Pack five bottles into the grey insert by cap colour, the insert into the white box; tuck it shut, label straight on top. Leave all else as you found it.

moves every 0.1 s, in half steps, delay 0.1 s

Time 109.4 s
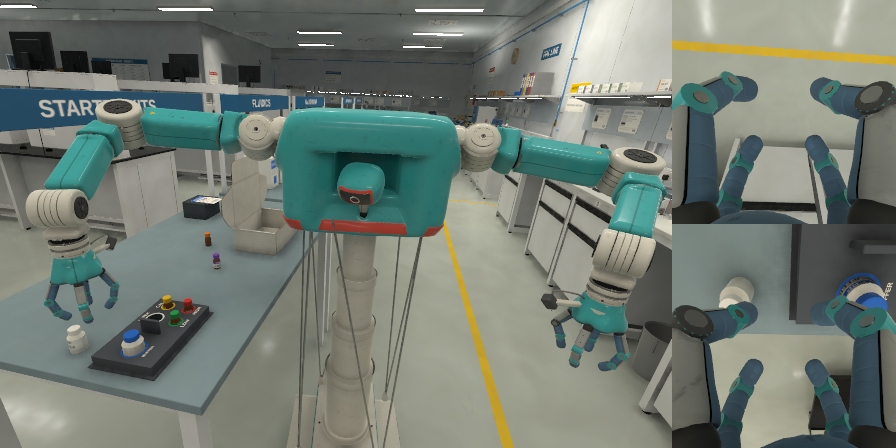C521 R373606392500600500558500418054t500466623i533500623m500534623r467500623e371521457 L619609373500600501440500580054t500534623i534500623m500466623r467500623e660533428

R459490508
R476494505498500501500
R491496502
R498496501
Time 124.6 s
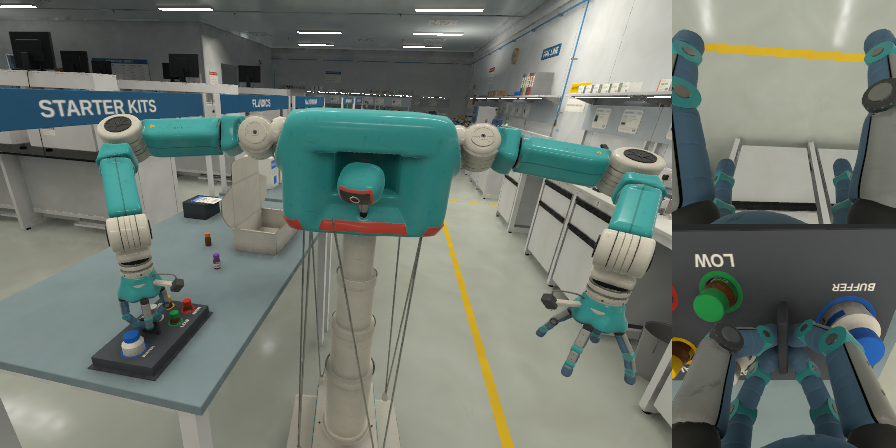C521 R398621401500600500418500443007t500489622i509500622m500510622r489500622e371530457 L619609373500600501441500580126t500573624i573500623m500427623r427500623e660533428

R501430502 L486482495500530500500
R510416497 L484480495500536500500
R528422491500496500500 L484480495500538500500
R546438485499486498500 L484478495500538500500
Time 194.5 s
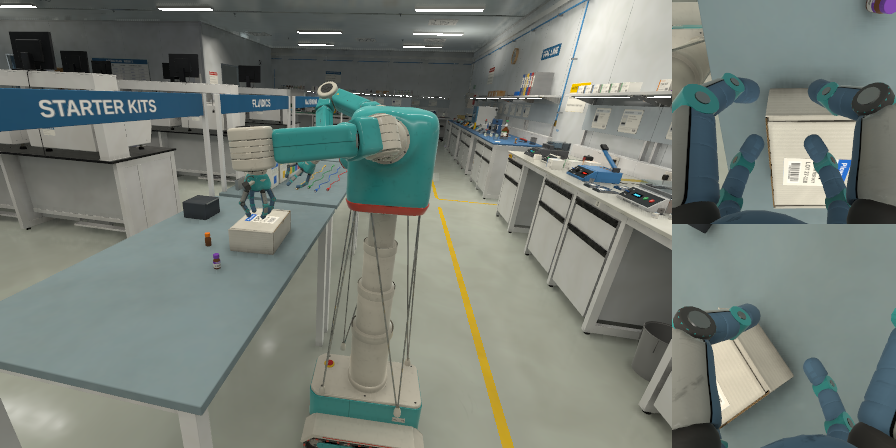C521 R456589604436577510576564489050t500469623i596500609m500531623r404500609e493500653 L440589501499600500420499440050t500532623i532500623m500468623r468500623e454528430

done
